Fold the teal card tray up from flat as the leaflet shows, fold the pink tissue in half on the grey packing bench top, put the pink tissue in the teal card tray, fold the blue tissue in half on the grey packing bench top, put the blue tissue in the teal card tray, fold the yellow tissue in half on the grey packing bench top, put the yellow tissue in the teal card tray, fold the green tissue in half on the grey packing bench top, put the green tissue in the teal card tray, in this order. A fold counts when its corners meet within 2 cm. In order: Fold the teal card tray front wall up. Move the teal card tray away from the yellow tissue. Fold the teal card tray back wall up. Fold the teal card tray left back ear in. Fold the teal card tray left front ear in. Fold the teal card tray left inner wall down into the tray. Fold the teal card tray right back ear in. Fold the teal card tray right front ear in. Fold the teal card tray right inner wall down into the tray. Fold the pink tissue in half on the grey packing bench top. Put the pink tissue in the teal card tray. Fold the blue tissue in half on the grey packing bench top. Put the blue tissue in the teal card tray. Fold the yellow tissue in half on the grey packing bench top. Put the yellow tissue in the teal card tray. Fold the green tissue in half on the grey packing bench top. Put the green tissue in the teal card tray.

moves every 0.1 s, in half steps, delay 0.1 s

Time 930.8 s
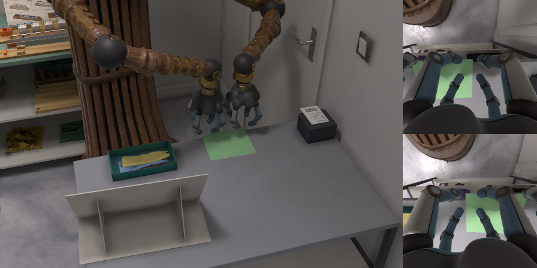C540 R499822646492599509585511449055t500463679i537500679m500537679r463500679e423706593 L537821656502599511551489585055t500537679i537500679m500463679r463500679e570741746

R491552508451494478500e563470539 L495552513448494495500e511466604
R491548516444494475500e579480555 L495548521439498493500e502470620
R495526513445496480500e580496564 L494528519442500489500e477506625
R494516509446498481500e580512574 L492516513445500487500
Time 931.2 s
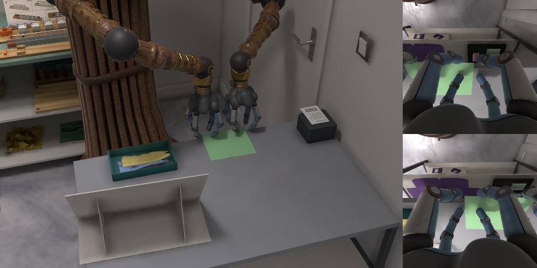C540 R498830647504598481587487452055t500463679i537500679m500537679r463500679e433702600 L537830657506598482549513586055t500537679i537500679m500463679r463500679e571736763

R495514506447500483500e581520583 L492512506447500486500
R496514505448500485500 L495512503448500485500e418566621
R498512504449500486500 L497512502449500486500e422550602
R500512500452500487500t500504500i495500500m500496500r505500500e552558586 L498510501451500485500t500496500i496500500m500505500r504500500e422542588
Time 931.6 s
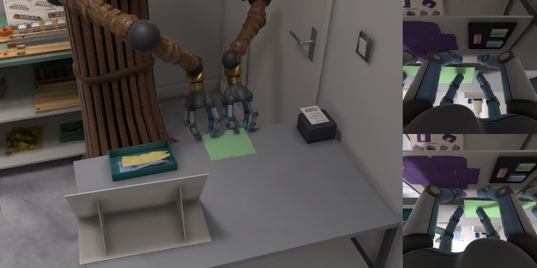C540 R498833647515583446584460463055t500463679i537500679m500537679r463500679e450705617 L536833657516583446552539576055t500537679i537500679m500463679r463500679e558747790

R501512497452500487500t500510500i489500500m500491500r510500500e531580571 L497512499452500487500t500490500i490500500m500510500r510500500e413552579
R499508498454500486500t500512500i487500500m500488500r513500500e522580567 L493508497455500487500t500488500i488500500m500513500r512500500e402560570
R497504502466500489500t500512500i486500499m500488500r506500500 L493504500467500491500t500488500i487500500m500513500r513500500e422546549
R498500504478500493500t500512500i486500499m500488500r498500499 L493502505479502495500t500488499i487500499m500514499r513500499e453524527
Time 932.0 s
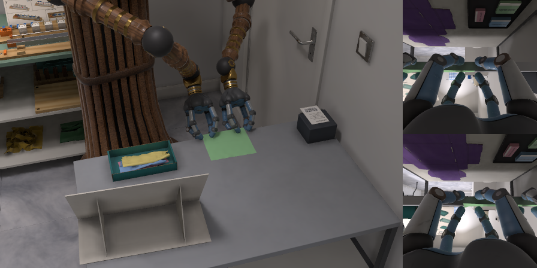C540 R499834646521562424580445477043t500470679i530500680m500532679r468500680e458719632 L537834656522561424556556561042t500530679i531500679m500469679r468500679e541757806

R499498503t500512500i488500499m500501499 L498500504t500488500i486499499m500500499r514500499e484506511
R499496503t500502498i495501497m501494497r509500498 L498498501496500498500t500497498i492498496m501507496r506501497e504496499
Rt500503497i492501495m501489495r518500496 L497496499t500495497i489498494m501513495r512502494e514492493
R498496501t500503497i493501495m500487496r518500495 L494496499t500495497i491498495m500514496r511502494e516490491
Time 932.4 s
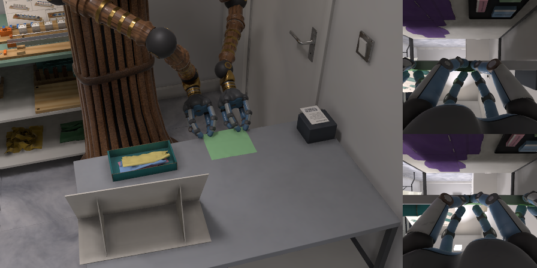C540 R499834646524550417578439485019t500485679i515499679m500523678r471500679e460723637 L536834657523550417559561553018t500516679i518502680m500479679r480498681e535759810

R498494504t500503499i496500498m500492497r509500497 L497496502e517488493
L497498502e516490491
R498496504 L497498502e516490491
R498496504i499500500m501499500r502499500 L498496504e519486492
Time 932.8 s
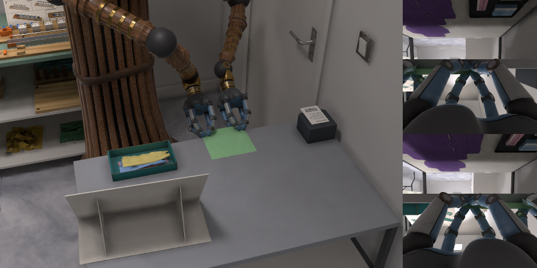C540 R499833646524550417578439485009t500486677i511500675m499515676r485501676e460722637 L535833657523549416559561553006t500512677i512501676m498487677r487499677e539757809

R498496504t500499501i501500501r500499501 Le519486492
R497496502t500499500 L498496501t500499500i498499500m501504498r503501499
R497494502i499500500 L497494502e516486491
R497494502t500501500r501500500 Li498499499r504501498e522484490
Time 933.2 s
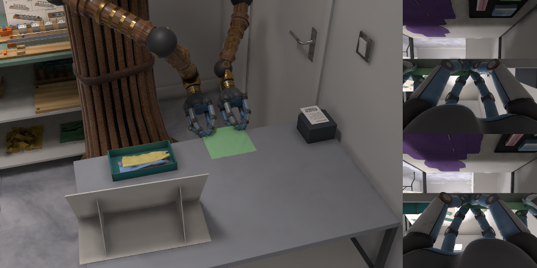C540 R499833647524550417578439485010t500485677i512500676m500515677r486500677e460722637 L535833657523550416559561553006t500513677i512501676m499487677r487499677e542755808

R498496504 L497496502t500498499i497499498m501505497
R497498502m500498499r501500499 Lm501506497r505500498e516488491
L498496501i496499498
Rm501498500 Lr505501497
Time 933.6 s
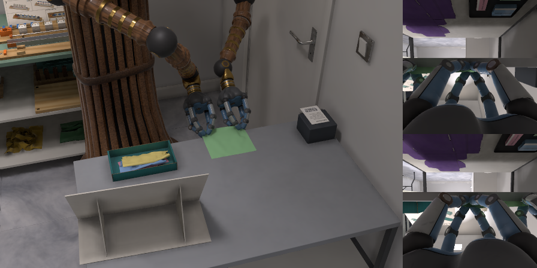C540 R499832648524550417578439485010t500486678i511500676m499515676r487500677e460722637 L535832657523550416559561553006t500513677i512501677m499487677r487499677e545752806

Lt500497498
Li495499498m501506497r505501497
Rr501500500
Rt500501499
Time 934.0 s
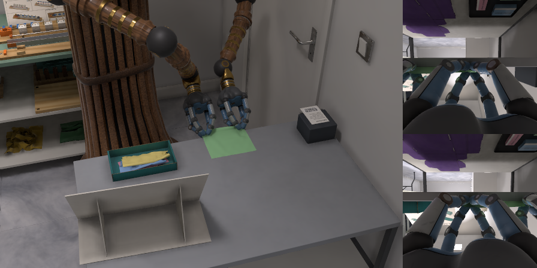C540 R499832647524550417578439485009t500486678i512499677m500514677r487500676e460722637 L535832657523550416559561553005t500513677i512501677m499488677r488499677e546751805

Ri498501499 Li495499497m501507496
Lt500497498r506501497
hold
L496496501t500496498m501507496
Li494498497
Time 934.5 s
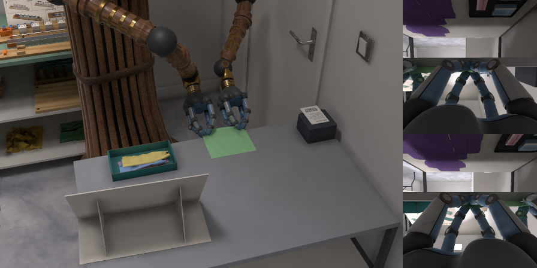C540 R499832647524550417578439485009t500485677i512499677m500514677r487500676e460722637 L535832657523550416559561553005t500513677i512502677m499488677r488499677e546751805

Lm501508496r507501496
hold
hold
Lt500496498i493498496
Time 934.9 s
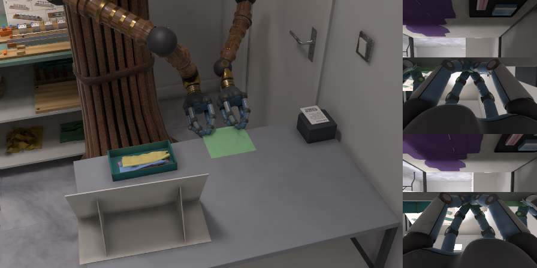C540 R499832647524550417578439485009t500485677i512499677m500514677r487500676e460722637 L535832657523550416559561553005t500512677i512502677m499488677r488499677e546751805

R498492501503500501500 L498494501503500501500t500495498m501509495r508501496
R498474501512500504500 L498476501513500505500
R498458501525500507500 L498458504525500507500
R497450502536500509500t500502500i497501499m500498499r502500500e470428424 L496448505536500509500t500495497i492498496r509501495
